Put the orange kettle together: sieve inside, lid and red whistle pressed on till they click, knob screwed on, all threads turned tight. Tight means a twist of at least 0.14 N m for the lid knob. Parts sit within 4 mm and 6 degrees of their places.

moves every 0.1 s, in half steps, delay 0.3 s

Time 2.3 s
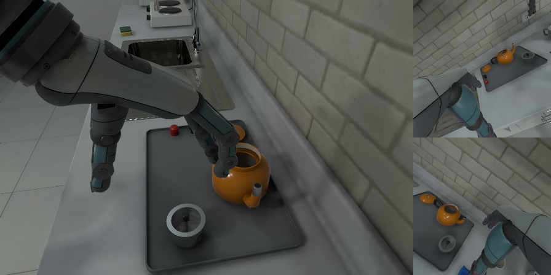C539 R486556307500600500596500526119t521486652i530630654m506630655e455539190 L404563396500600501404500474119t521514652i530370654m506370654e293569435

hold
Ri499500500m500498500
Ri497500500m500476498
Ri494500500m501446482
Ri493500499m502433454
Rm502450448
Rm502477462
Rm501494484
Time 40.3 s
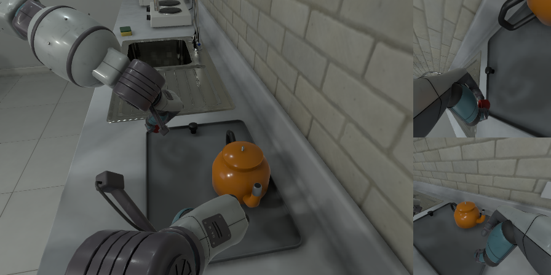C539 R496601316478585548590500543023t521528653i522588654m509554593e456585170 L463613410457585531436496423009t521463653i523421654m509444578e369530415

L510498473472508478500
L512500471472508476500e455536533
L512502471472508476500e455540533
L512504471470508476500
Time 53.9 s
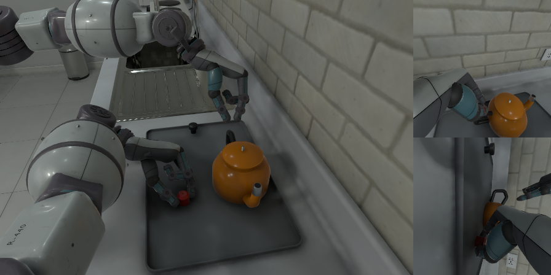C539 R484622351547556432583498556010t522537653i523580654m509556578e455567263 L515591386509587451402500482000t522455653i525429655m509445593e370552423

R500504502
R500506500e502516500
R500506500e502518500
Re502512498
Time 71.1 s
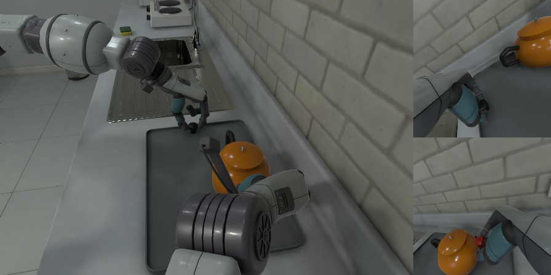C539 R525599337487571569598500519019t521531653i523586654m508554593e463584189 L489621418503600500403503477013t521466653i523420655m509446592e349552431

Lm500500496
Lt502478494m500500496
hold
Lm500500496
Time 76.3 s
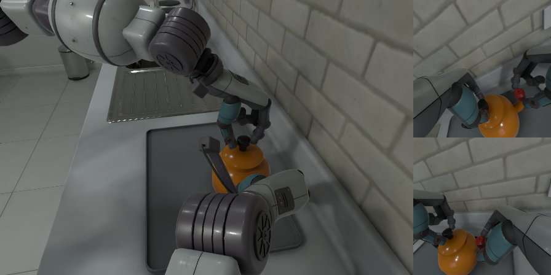C539 R525599337487571569598500519019t521531653i523586654m508554593e463584189 L520592363503600501404503471017t522468653i524417655m509444582e388533403

Lt501496500i500505500m500500502
Lt501491499i501509499
Lt501488498i502512498
Lt498490498m500500501
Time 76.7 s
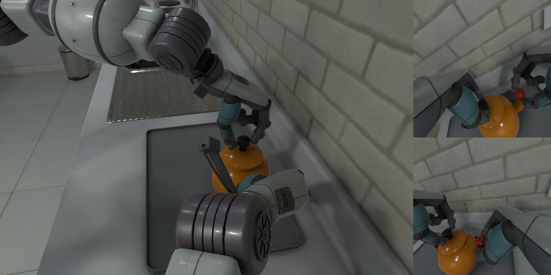C539 R525599337487571569598500519019t521531653i523586654m508554593e463584189 L520592363502600501404503471018t524469653i523417655m509444585e388533403

Lt497491498i502510498
Lt495491498i503510497
Lt494490498i505511497
Lt493488498i507512497m500500501
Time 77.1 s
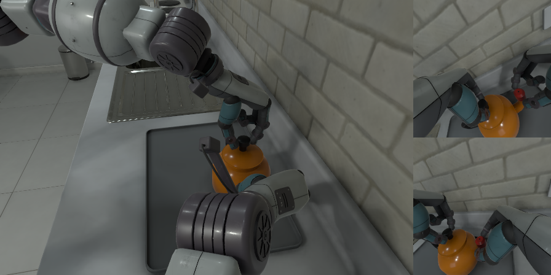C539 R525599337487571569598500519019t521531653i523586654m508554593e463584189 L520592363503600501404503471012t524465653i523420655m509444586e388533403

Lt493487499i507512498
Lt494486499i506513498
L500500502t496485499i504513498
Lt498486498i501513497
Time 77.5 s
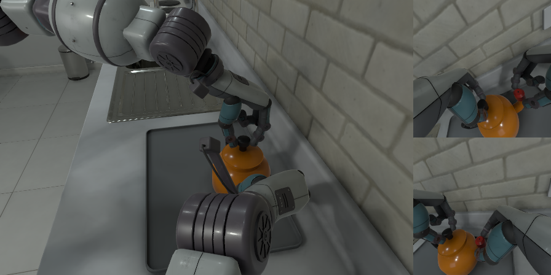C539 R525599337487571569598500519019t521531653i523586654m508554593e463584189 L520592363502600501404503471011t516464653i530422655m509444587e388533403

Lt495496499i503503499
Lt495499499i505500499
Lt496501500i504498500
Lt501505500i499494500
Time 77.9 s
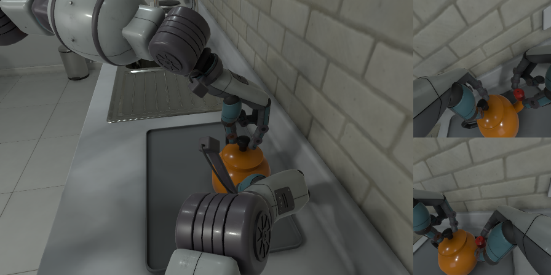C539 R525599337487571569598500519019t521531653i523586654m508554593e463584189 L520592363502600501404503471002t507459653i539428655m509444587e388533403

Lt510509500i491491500
Lt517509500i483491500
Lt518507500i483494500
Lt512501500i489500500
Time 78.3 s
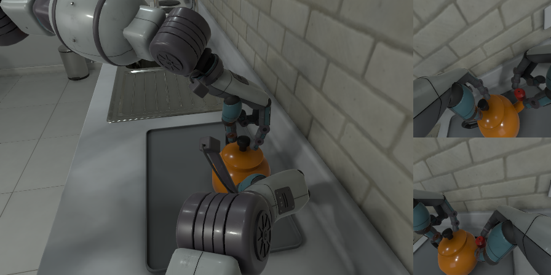C539 R525599337487571569598500519019t521531653i523586654m508554593e463584189 L520592363502600501404503471006t504461653i541424655m509444587e388533403

Lt506494499i497506499
Lt502489498i501511498
Lt499490498i502511498
Lt498491498
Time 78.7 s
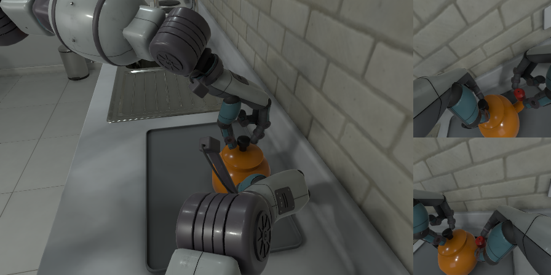C539 R525599337487571569598500519019t521531653i523586654m508554593e463584189 L520592363502600501404503471016t523468653i523418655m509444587e388533403

Lt497491498i503510498
Lt495490498i504511497
Lt493489498i506511497
Lt493487498i507512497
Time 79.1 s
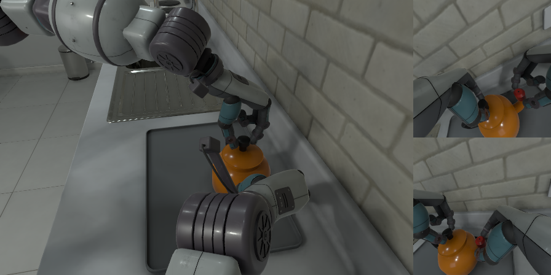C539 R525599337487571569598500519019t521531653i523586654m508554593e463584189 L520592363503600501404503471013t523465653i524420655m509444587e388533403

Lt494486498i507513497
Lt496485499i505513498
Lt498486499i502513498
Lt495495500i503504500
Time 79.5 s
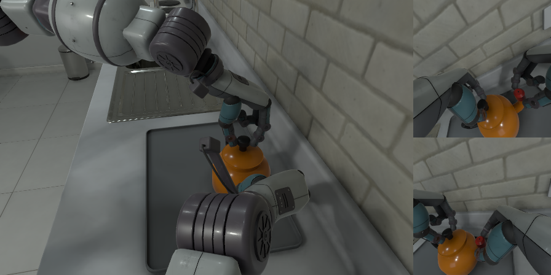C539 R525599337487571569598500519019t521531653i523586654m508554593e463584189 L520592363502600501404503471009t514463653i532423655m509444587e388533403

Lt496498499i504501499
Lt495500499i504499499
Lt499503500i501496500
Lt506508500i494492500
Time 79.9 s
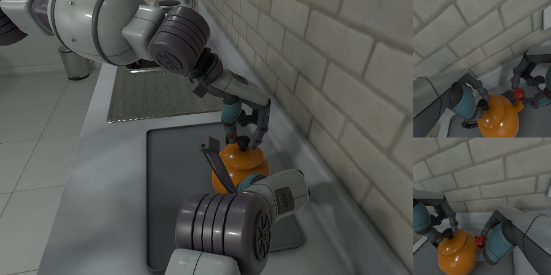C539 R525599337487571569598500519019t521531653i523586654m508554593e463584189 L520592363502600501404503471002t505459653i540428655m509444587e388533403

Lt515510500i486490500
Lt519508500i482492500
Lt515503500i487497500
Lt508497499i494504499
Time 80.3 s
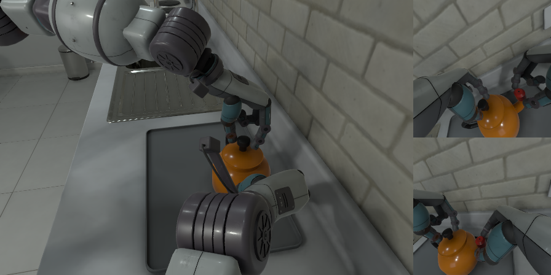C539 R525599337487571569598500519019t521531653i523586654m508554593e463584189 L520592363502600501404503471009t507463653i538422655m509444587e388533403

Lt503491499i500510499
Lt501489498i501512498
Lt498491498
Lt497491498i502510498
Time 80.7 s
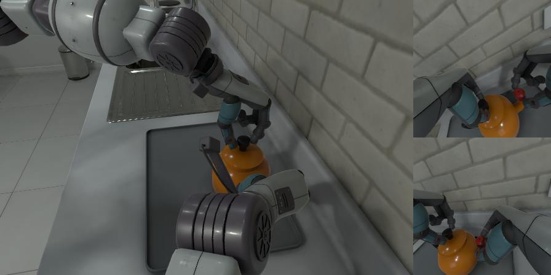C539 R525599337487571569598500519019t521531653i523586654m508554593e463584189 L520592363502600501404503471015t524467653i523419655m509444587e388533403

Lt495490498i504510498
Lt494490498i506511497
Lt493488498i507512497
Lt494487498i507513497
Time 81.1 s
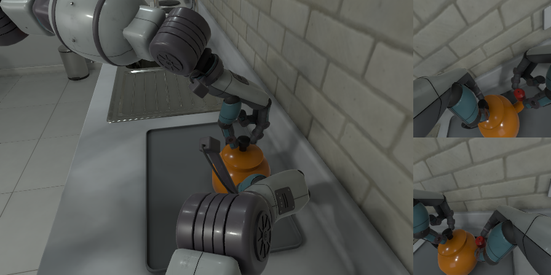C539 R525599337487571569598500519019t521531653i523586654m508554593e463584189 L520592363503600501404503471012t522465653i524420655m509444587e388533403

Lt495486499i506513498
Lt497486499i504513498
Lt499486499i501512498
Lt495496499i503502499
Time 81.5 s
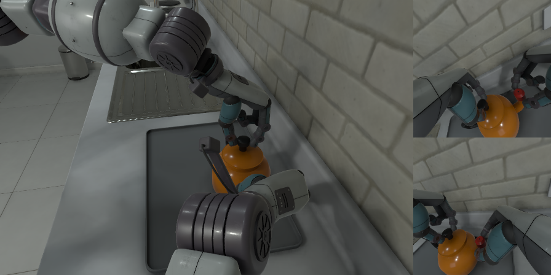C539 R525599337487571569598500519019t521531653i523586654m508554593e463584189 L520592363502600501404503471008t512463653i534424655m509444587e388533403

Lt495500499i504499499
Lt497502500i503497500
Lt503506500i497493500
Lt512509500i489490500
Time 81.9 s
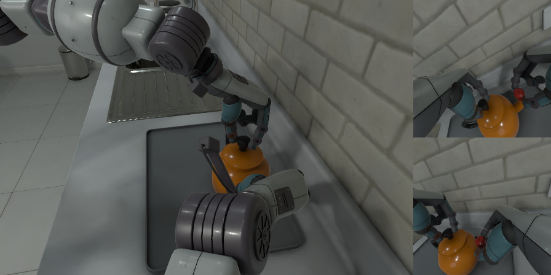C539 R525599337487571569598500519019t521531653i523586654m508554593e463584189 L520592363502600501404503471001t505458653i540428655m509444587e388533403

Lt519509500i483491500
Lt517506500i485495500
Lt510500500i491502500
Lt504493499i497508499
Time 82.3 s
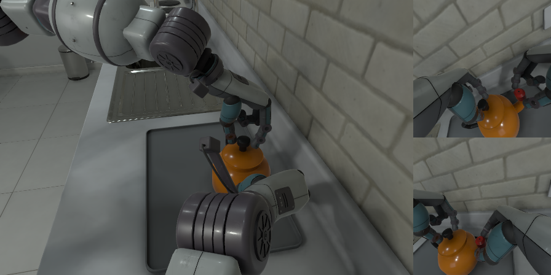C539 R525599337487571569598500519019t521531653i523586654m508554593e463584189 L520592363502600501404503471012t510464653i535420655m509444587e388533403

Lt502489498i501511498
Lt499490498i502511498
Lt498491498
Lt496491498i503510498
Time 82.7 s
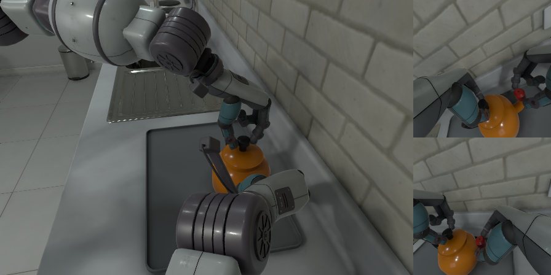C539 R525599337487571569598500519019t521531653i523586654m508554593e463584189 L520592363503600501404503471013t524466653i523420655m509444587e388533403

Lt495490498i505510497
Lt494489498i507511497
Lt493487498i507512497
Lt494486499i506513498
